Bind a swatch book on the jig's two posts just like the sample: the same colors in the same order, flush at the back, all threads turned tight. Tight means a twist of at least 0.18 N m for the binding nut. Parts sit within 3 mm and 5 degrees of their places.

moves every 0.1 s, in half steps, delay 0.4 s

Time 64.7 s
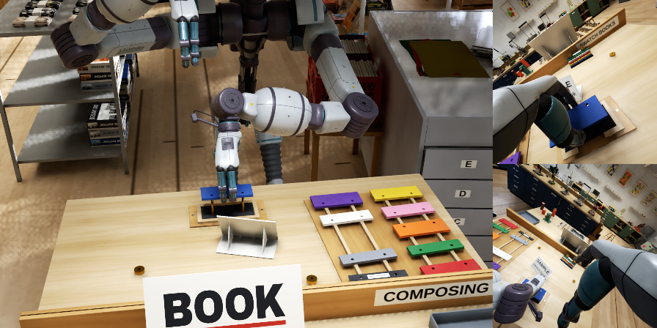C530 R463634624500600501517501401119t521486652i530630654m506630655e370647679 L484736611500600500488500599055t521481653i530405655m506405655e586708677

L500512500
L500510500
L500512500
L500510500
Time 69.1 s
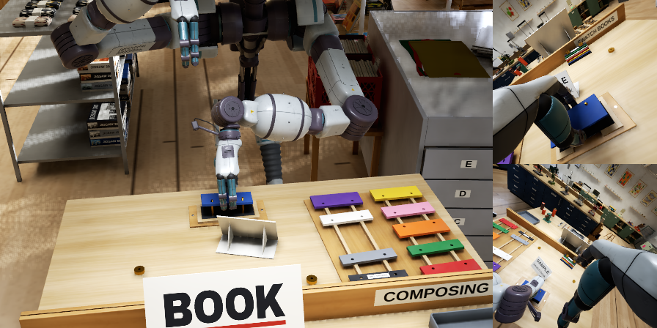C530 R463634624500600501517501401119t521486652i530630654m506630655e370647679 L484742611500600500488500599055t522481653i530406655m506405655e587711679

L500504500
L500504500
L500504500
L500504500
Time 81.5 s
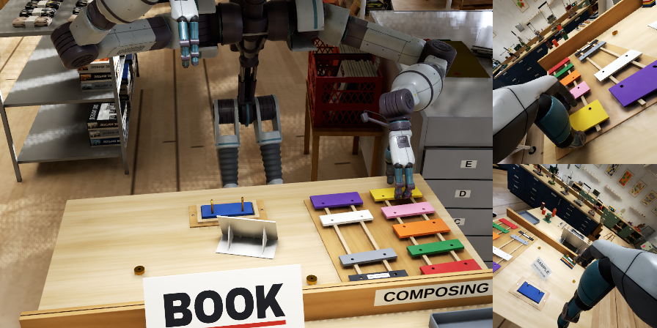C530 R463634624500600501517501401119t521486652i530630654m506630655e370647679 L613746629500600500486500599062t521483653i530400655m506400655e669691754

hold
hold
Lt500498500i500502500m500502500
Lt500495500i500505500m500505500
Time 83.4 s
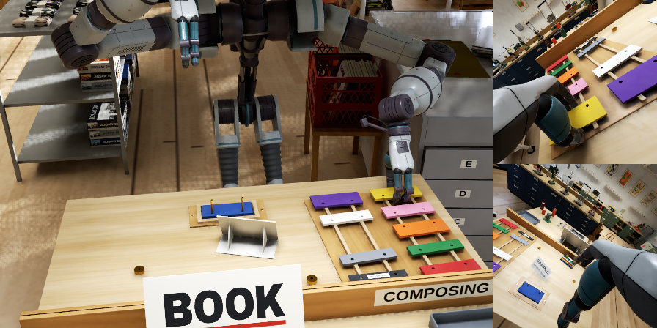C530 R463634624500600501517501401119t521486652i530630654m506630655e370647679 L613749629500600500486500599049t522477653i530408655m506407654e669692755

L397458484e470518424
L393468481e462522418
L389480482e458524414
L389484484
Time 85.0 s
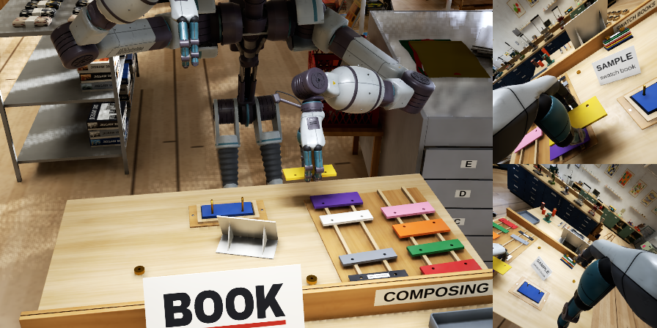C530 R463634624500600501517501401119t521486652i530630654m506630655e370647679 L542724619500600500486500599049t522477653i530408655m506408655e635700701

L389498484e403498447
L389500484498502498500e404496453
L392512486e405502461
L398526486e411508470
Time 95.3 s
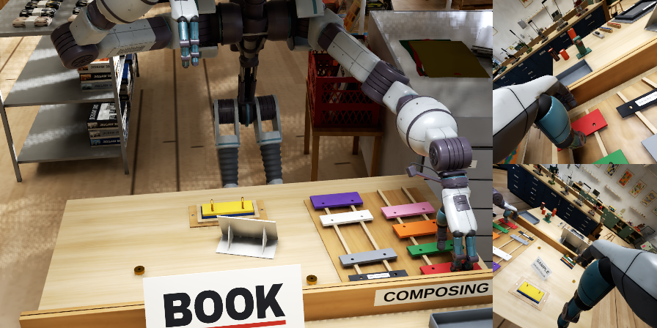C530 R463634624500600501517501401119t521486652i530630654m506630655e370647679 L628738537499600500480500598064t521484653i530400655m506400655e607681676

L500502498
Lm500496500
Lm500494500
hold
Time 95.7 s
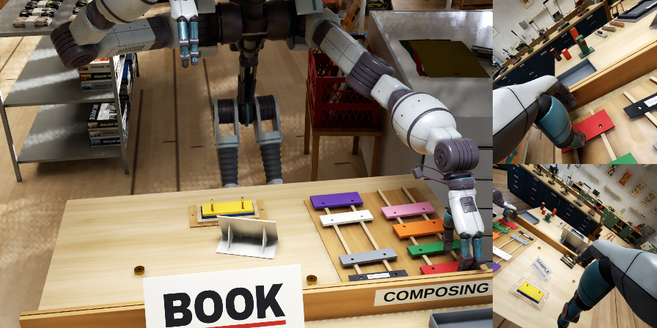C530 R462634624500600501517501401119t521486652i530630654m506630655e370647679 L630738536500600499480501598063t521484653i530400655m506402655e594671669

Lm499493501
Lm499492501
Lm499491501
hold
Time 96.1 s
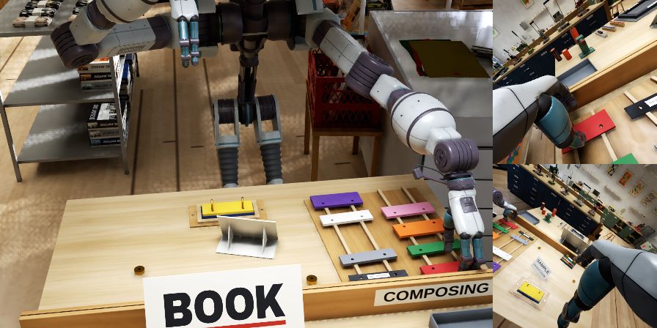C530 R463634624500600501517501401119t521486652i530630654m506630655e370647679 L631738536500600499480501598062t521484653i530400655m506403654e593671669

Lm499490501
hold
Lm499489500
Lm499489500
Lm499488500
hold
L500504498t500497500i500503500m499497501e520512509
L498510502t500496500i500502500m500499500e553536523
L496524511502500502500t501492500i500505500m500501500e571554534
L496540521505500503500t500499500i500501500m500499500e565560535
L496544521e541548525
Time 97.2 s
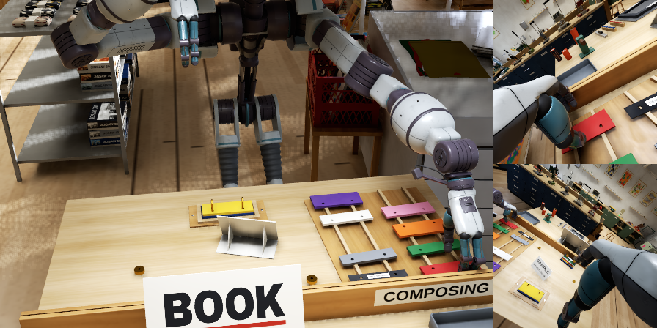C530 R462634624500600501517501401119t521486652i530630654m506630655e370647679 L631738536500600499480501598063t521484653i530400655m506402654e592671669

L496532513
L494522503
L494522501
L496520501
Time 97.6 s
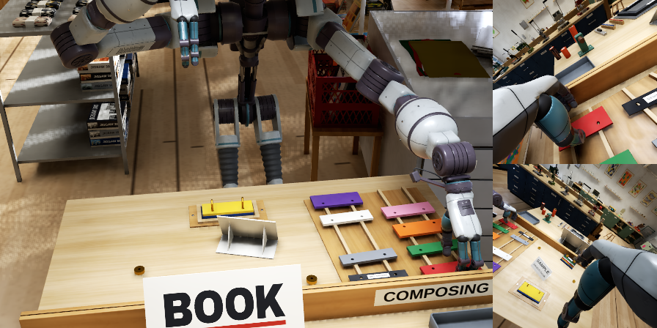C530 R463635624500600501517501401119t521486652i530630654m506630655e370647679 L630743538500600500480500598055t522479653i530404655m506403654e604680674

L502512500
hold
hold
hold
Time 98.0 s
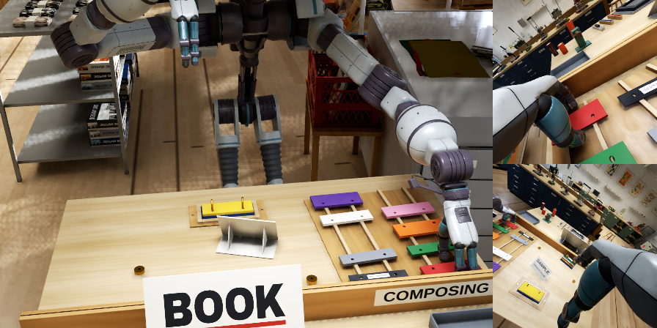C530 R462634624500600501517501401119t521486652i530630654m506630655e370647679 L629748539499600501480499598058t521481653i530403655m506403654e605684676

L498498500
hold
Lt500497500i500503500m500503500
Lt500495500i500505500m500505500
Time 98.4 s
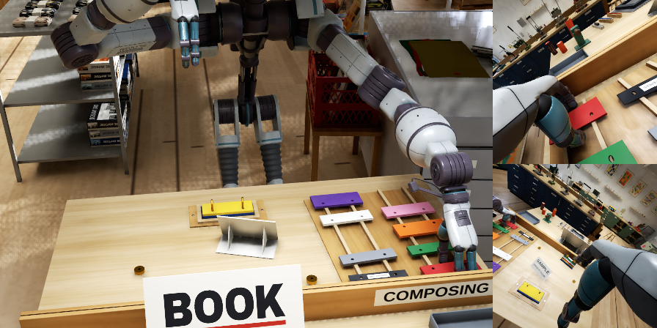C530 R463634624500600501517501401119t521486652i530630654m506630655e370647679 L630750539499600501480499598058t521481653i530403655m505403654e604684676

Li500505500
Lt500496500i500505500m500505500
Lt500496500i500506500m500505500
Lt500496500i500506500m500505500
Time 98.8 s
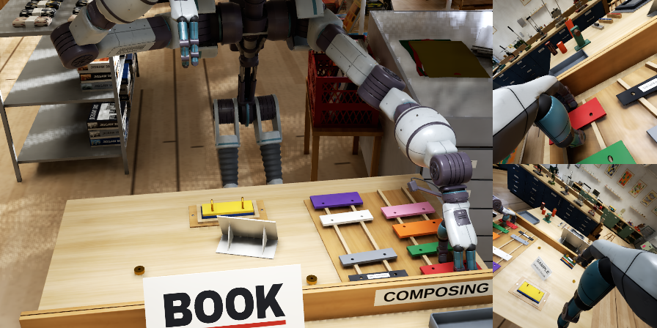C530 R463634624500600501517501401119t521486652i530630654m506630655e370647679 L629750539499600501480499598057t521481653i530403655m506403654e605684676

Lt500500499i500501500m501500500
Lt500494499i500503499m500500499
Lt501488498i500506498m500502499
Lt501485498i500509498m500504499
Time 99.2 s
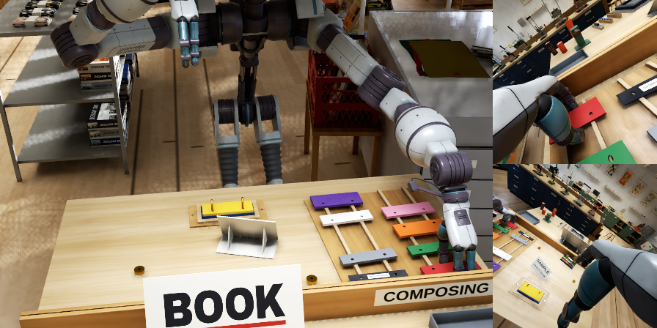C530 R463634624500600501517501401119t521486652i530630654m506630655e370647679 L630750539499600501480499598046t521476653i529410655m506409654e605684676

L500494500
L500480500i500510498m500505499
L496458503500502500500t501486497
L485432509500504500500
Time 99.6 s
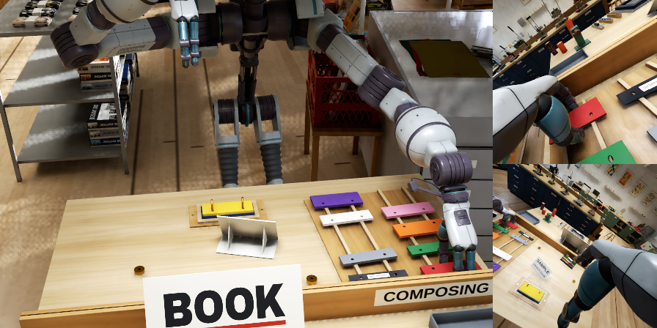C530 R463634624500600501517501401119t521486652i530630654m506630655e370647679 L630750539499600501480499598045t521475653i530411655m506410654e605684676

L463420519500514500500
L435422534500528500500
L411438545502544500500e560510540
L400458551502560500500
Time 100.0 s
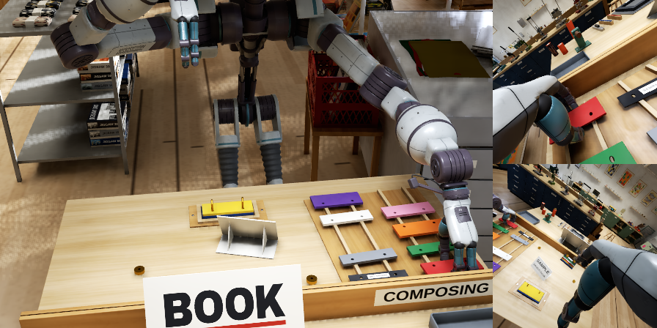C530 R463635624500600501517501401119t521486652i530630654m506630655e370647679 L629746539499600501480499598043t521474653i530411654m506410654e607684677

L396474552502568502500
L396486552503572504500
L397486550503572504500
L397488550503572504500
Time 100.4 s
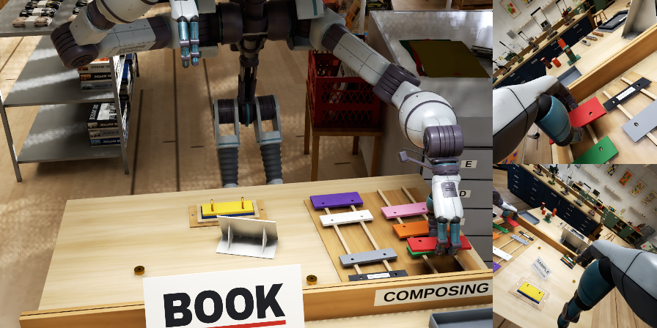C530 R463634624500600501517501401119t521486652i530630654m506630655e370647679 L618731545501600500498500600043t521474653i530411654m506410654e620686684

L397486550502572502500
L395486548502574502500
L395486548502574502500e465494476
L395488550503572504500e460492473
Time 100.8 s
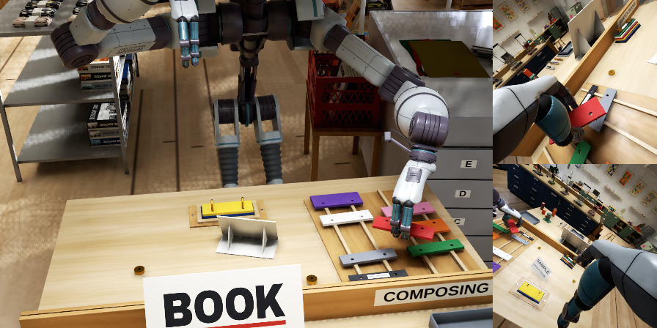C530 R463634624500600501517501401119t521486652i530630654m506630655e370647679 L597727555502600500544499590043t521474653i530411654m506410654e623689687

L397486550502572502500
L397488550502572502500
L395490550504572501500
L395494550504572501500
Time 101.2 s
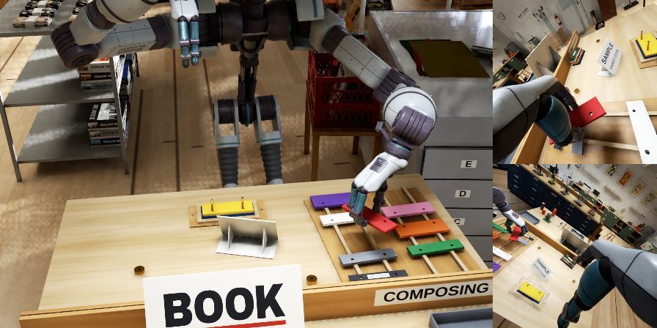C530 R463634624500600501517501401119t521486652i530630654m506630655e370647679 L576724565502600500582498557043t521474653i530411654m506410654e618690685

L393494548502572502500
L393498548502572502500e424482463
L395498550502574500500e428464465
L395498550502572500500e433448466
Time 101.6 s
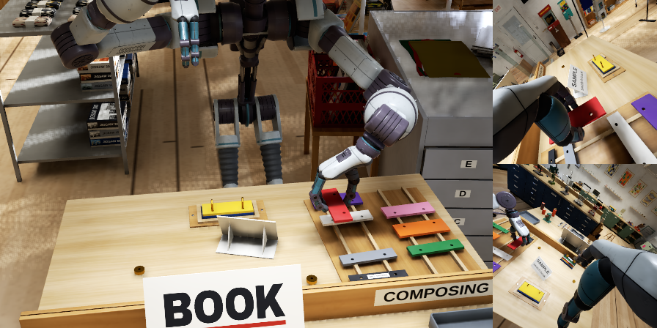C530 R463634624500600501517501401119t521486652i530630654m506630655e370647679 L556722576502600499599498511043t521474653i530411654m506410654e609689679

L395498550502572500500e431438466
L395500550504572499500e423436468
L395500550502572500500e415444471
L393500550502572502500e410444476
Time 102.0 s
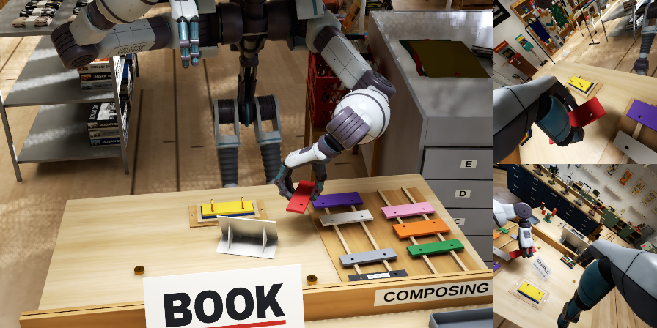C530 R463634624500600501517501401119t521486652i530630654m506630655e370647679 L535721586501600499592499461043t521474653i530411654m506410654e595686672

L393502550502570502500e405448479
L394508552502564500500e403454483
L399524549502552500500e413478492
L418544540500536500500e430504497
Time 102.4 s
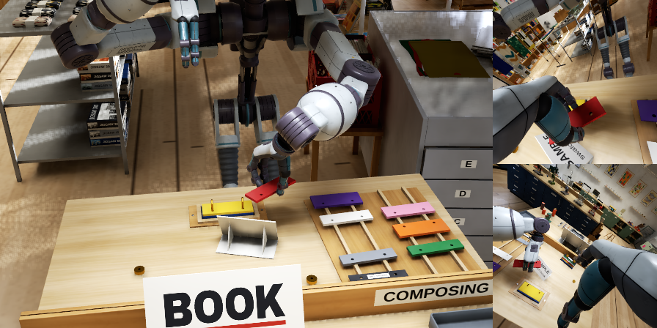C530 R463635624500600501517501401119t521486652i530630654m506630655e370647679 L515721596501600499562498422043t521474653i530411654m506410654e581675666

L444558529502522500500e451526501
L470548514e472524503
L489530504
L498512500
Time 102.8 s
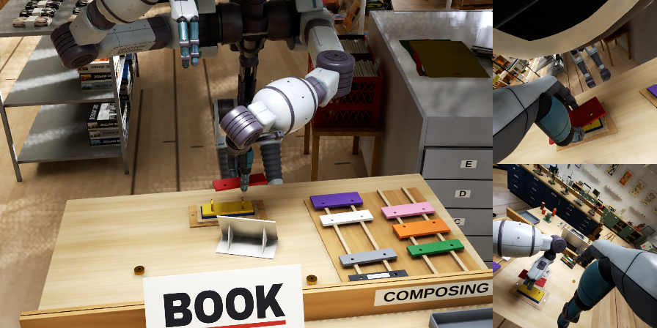C530 R463634624500600501517501401119t521486652i530630654m506630655e370647679 L493723606501600499522499402043t521474653i530411654m506410654e563666663

hold
hold
hold
hold
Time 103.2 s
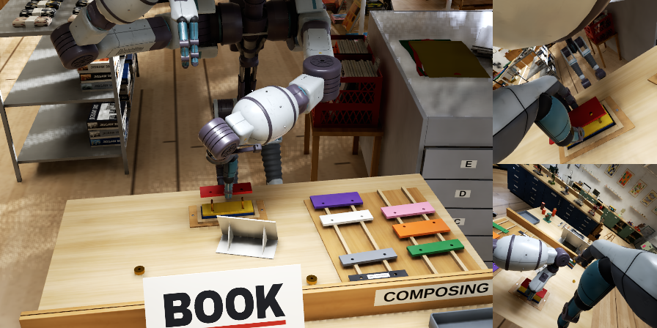C530 R463634624500600501517501401119t521486652i530630654m506630655e370647679 L485733610501600500512500401043t521474653i530411654m506410654e556670663

hold
L500500500
hold
hold
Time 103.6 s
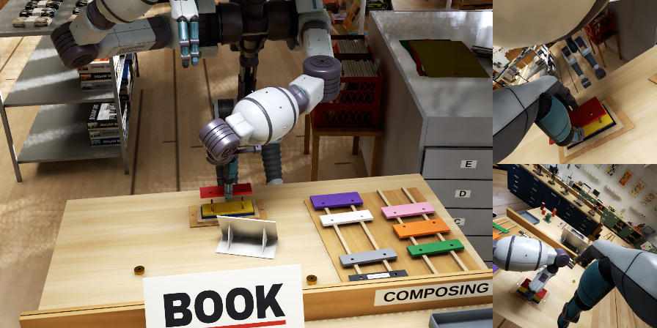C530 R463634624500600501517501401119t521486652i530630654m506630655e370647679 L485733610501600500513500401043t521474653i530411654m506410654e556671664

L500502500
L500506500500502502500
L502510500
L504512499
L504510499
L502510500
L500510500500500502500
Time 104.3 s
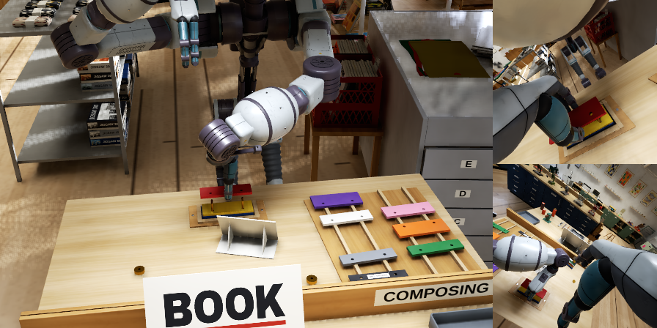C530 R463634624500600501517501401119t521486652i530630654m506630655e370647679 L485734610500600500512500401043t521474653i530411654m506410654e556671664

L500512500
L500512500
L500512500
L500512500
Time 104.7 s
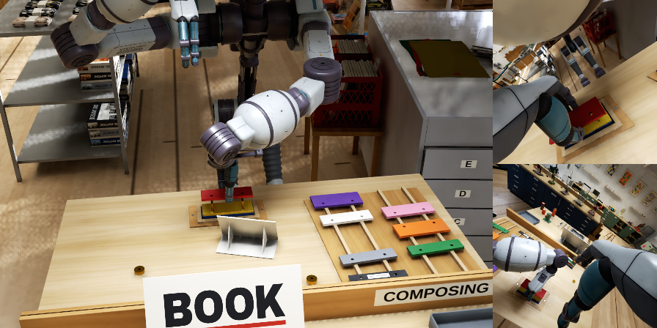C530 R463634624500600501517501401119t521486652i530630654m506630655e370647679 L486736610500600500512500401043t521474653i530411654m506410654e556672664

L500512500
L500512500
L500512500
L500512500
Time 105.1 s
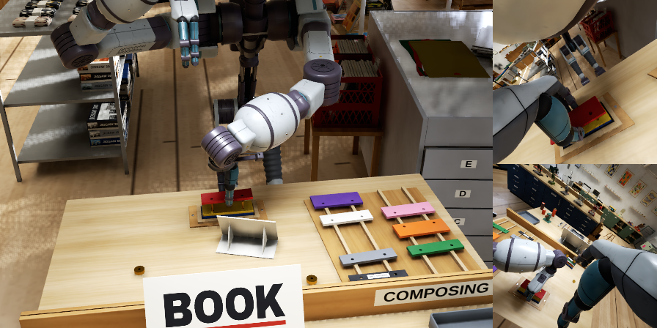C530 R463634624500600501517501401119t521486652i530630654m506630655e370647679 L486738610499600501512501401043t522474653i530411654m506410654e556674664

L500510500
L500512500
L500512500
L500512500
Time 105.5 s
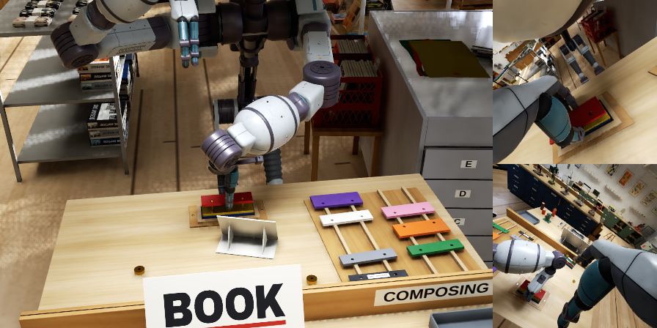C530 R463634624500600501517501401119t521486652i530630654m506630655e370647679 L486741610499600501512501401043t522474653i530411654m506410654e556675664

L500510500
L500510500e498498500
L500508500
L500506500
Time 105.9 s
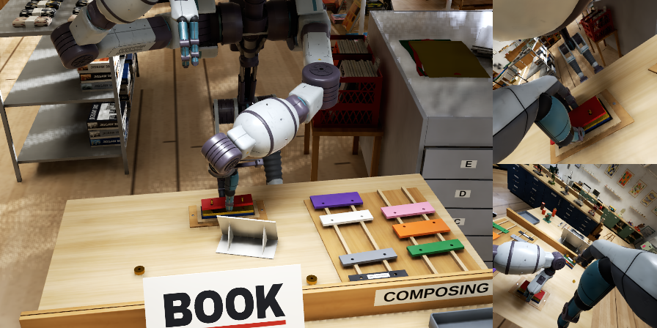C530 R463634624500600501517501401119t521486652i530630654m506630655e370647679 L486743610499600501512501401043t522474653i530411654m506410654e555677664

hold
hold
hold
Lt501489499i500508499
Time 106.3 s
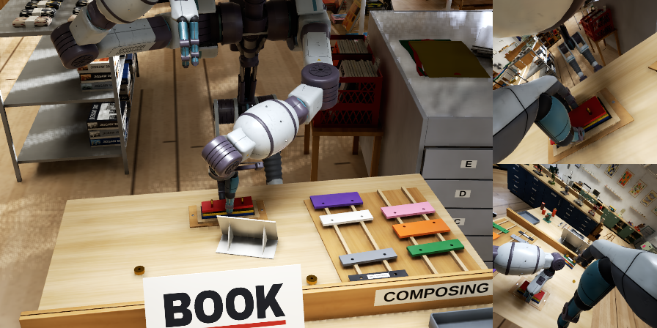C530 R463634624500600501517501401119t521486652i530630654m506630655e370647679 L486745610499600501512501401043t522474653i530411654m506410654e555677664

Lt501496500i500503500m500502500
Lt500501500i500499500m500499500
hold
Li500499500m500498500
Lt500500499i500499500
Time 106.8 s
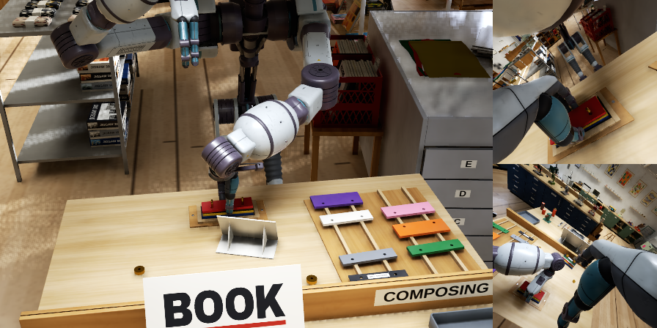C530 R463634624500600501517501401119t521486652i530630654m506630655e370647679 L486746610499600501512501401043t522474653i530411654m506410654e555677664

Lt500502500i500497500m500497500
Lt500506500i500493500m500493500
Li500494500m500492500
Lt500503500m500495500
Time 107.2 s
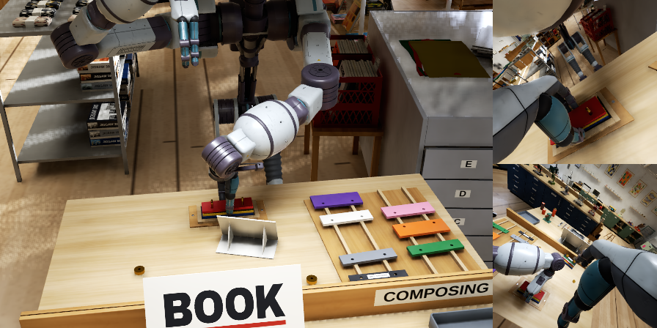C530 R463634624500600501517501401119t521486652i530630654m506630655e370647679 L486746610499600501512501401047t522476653i530409655m506409654e555677664

Li500499500m500499500
Lm500501500
hold
hold
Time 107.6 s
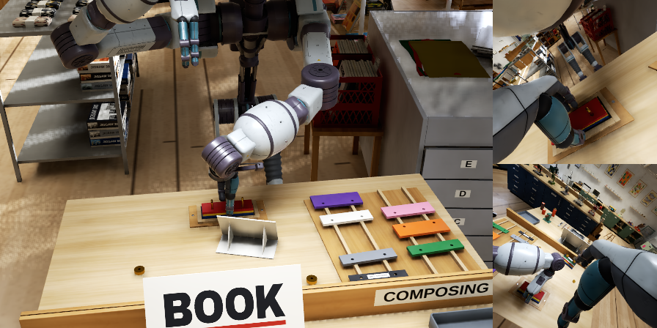C530 R463634624500600501517501401119t521486652i530630654m506630655e370647679 L486746610499600501512501401058t522481653i530403655m506402654e555677664

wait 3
L500494500
L500484500
L500460500
L502438500
L512418498500496500500e524456496
L526416497500488500500e540454495
L543428492500468500500e569466499
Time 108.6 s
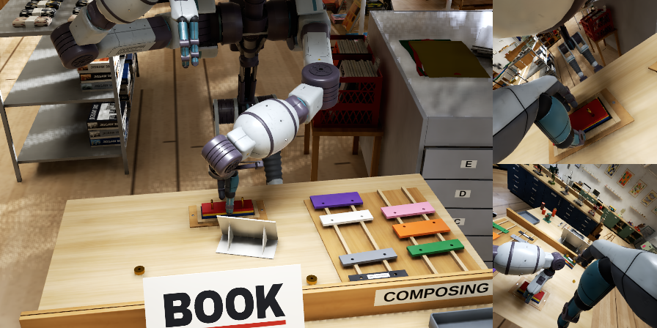C530 R463634624500600501517501401119t521486652i530630654m506630655e370647679 L486744610499600500512501401059t522481653i530403655m506402654e555677664

L559448489502448500500e595486507
L566468486502434502500e612498514
L565482488500430502500e620504520
L561492489500428502500e621508526
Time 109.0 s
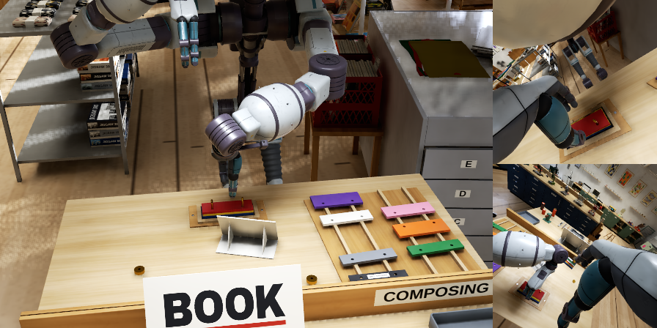C530 R462634624500600501517501401119t521486652i530630654m506630655e370647679 L489728609499600500517500402059t522481653i530403655m506402654e560669663

L559496491500428502500e620510533
L559498489500428502500e617508539
L561498489501428504500e614504544
L561502489501428504500e608502547
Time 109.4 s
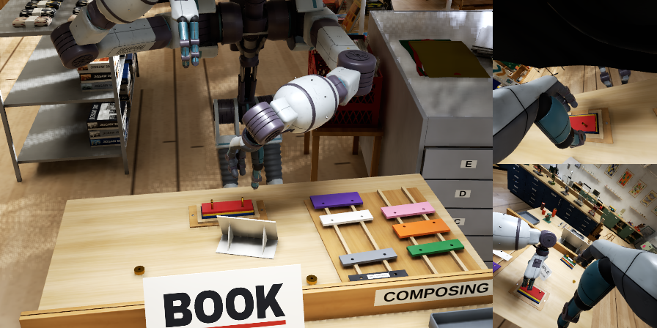C530 R463634624500600501517501401119t521486652i530630654m506630655e370647679 L502721607500600499559500419059t522481653i530403655m506402654e581667666

L563502488500428502500e603498552
L561504489500430502500e595494553
L561506489500430502500e589488555
L559512489500428502500e584486556
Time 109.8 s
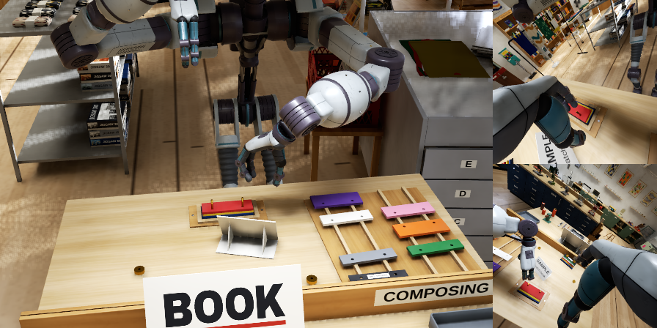C530 R463634624500600501517501401119t521486652i530630654m506630655e370647679 L513721605500600500590500457059t522481653i530403655m506402654e604668673

L559512489498428502500e577480555
L559514489498428500500e566472551
L559518489498428500500e557468546
L557520489500428500500e549466544
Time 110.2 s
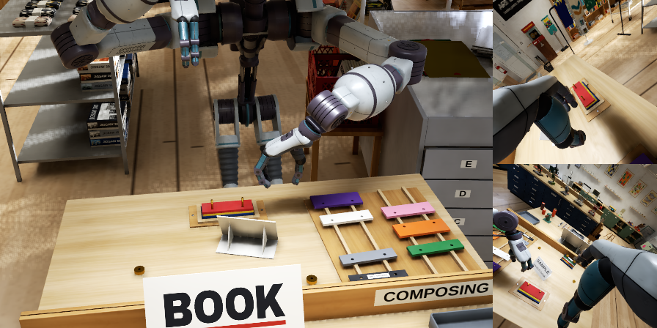C530 R463635624500600501517501401119t521486652i530630654m506630655e370647679 L526722602500600500600500505059t522481653i530403655m506402654e623666683

L555524490500430502500e540468537
L555524488498430500500
L555526490498430500500
L557524489500428498500
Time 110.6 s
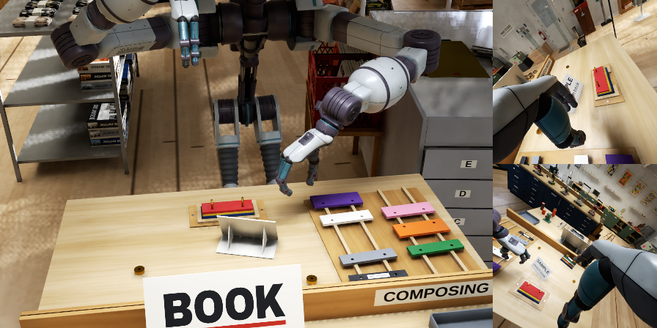C530 R463634624500600501517501401119t521486652i530630654m506630655e370647679 L538724600500600500585501553059t522481653i530403655m506402654e636660693

L557526489500428498500
L557526487500428498500e503506504
L557528487500430498500e500508500
L561528487500436498500e497510496
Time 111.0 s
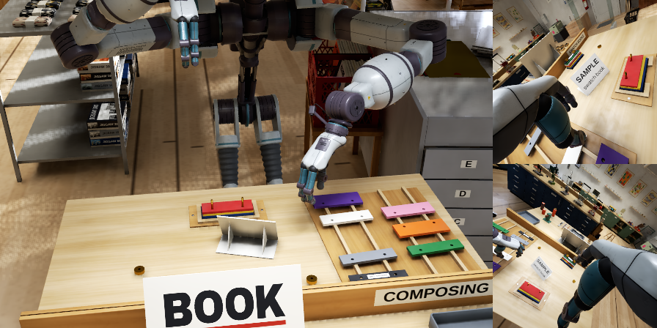C530 R463634624500600501517501401119t521486652i530630654m506630655e370647679 L549729598499600500549501587059t522481653i530403655m506402654e643655699

L567532488500446498500e500516498
L561526487500464498500
L543518490500482498500
L522510496
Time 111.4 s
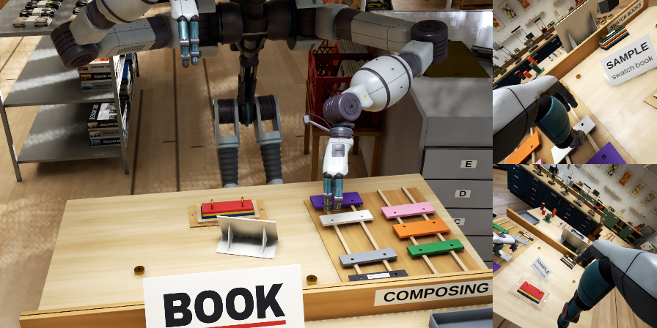C530 R463634624500600501517501401119t521486652i530630654m506630655e370647679 L560734596499600500502500600059t522481653i530403655m506402654e644656701

L508504499
hold
hold
hold
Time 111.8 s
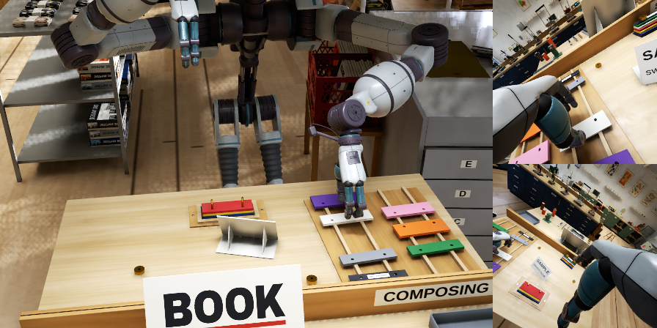C530 R463634624500600501517501401119t521486652i530630654m506630655e370647679 L571738594499600500480500598059t522481653i530403655m506402654e645659701

hold
hold
L499508506t500497500i500503500m500503500
L498516511i500502500m500501500
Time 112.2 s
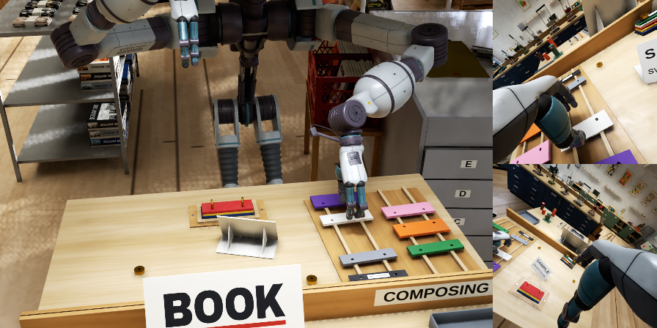C530 R463634624500600501517501401119t521486652i530630654m506630655e370647679 L571738594500600500480500598059t522481653i530403655m506402654e645659702

L497530517t500493500i500505500m500502500
L497534517502498500500t500499500i500501500m500502500
L498536513t500497500i500503500m500501500
L499532506t500502500i500499500m500501500e498510498
L498528502e498506498
